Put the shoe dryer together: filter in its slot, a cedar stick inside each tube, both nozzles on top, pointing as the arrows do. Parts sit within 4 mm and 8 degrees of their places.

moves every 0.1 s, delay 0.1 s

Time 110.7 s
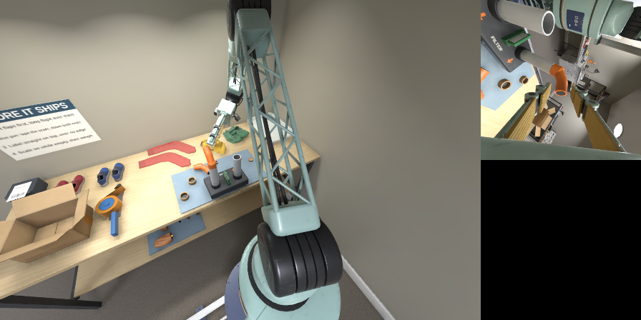C546 R460636410466538414514412455056e503513409

R493516527516501504500
R490522521519501505500
R488526517520501505500
R487527514520501504500
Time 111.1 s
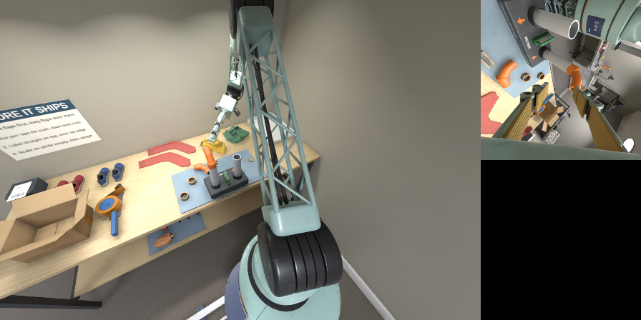C546 R458642422463552423519423439069e504511408

R487528512521501504500
R487528510521501504500
R487529509521501504500
R487529508521501504500
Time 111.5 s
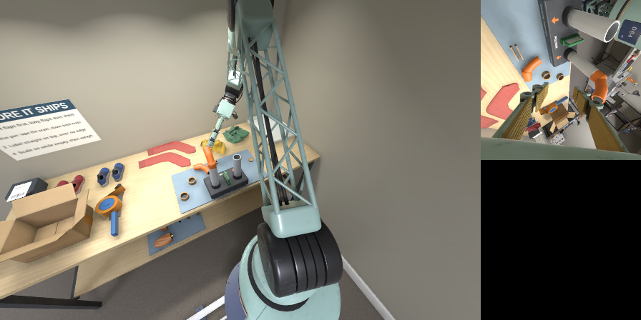C546 R453654428459568439523443421069e502506404

R487528506521501503500
R486529505521502503500
R485528504521501504500
R486528502520501504500
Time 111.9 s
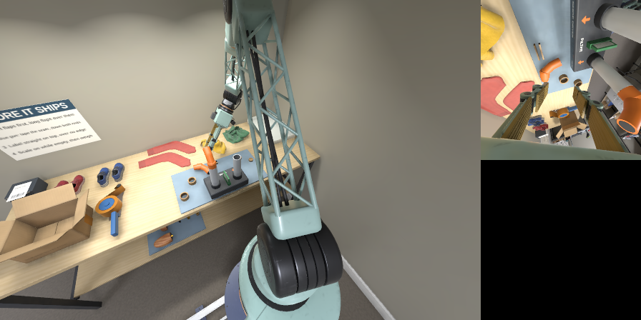C546 R447666430453579460525468409069e500501400

R485529502520501504500
R485529500518501503500
R485528499514501502500
R486524499510501501500
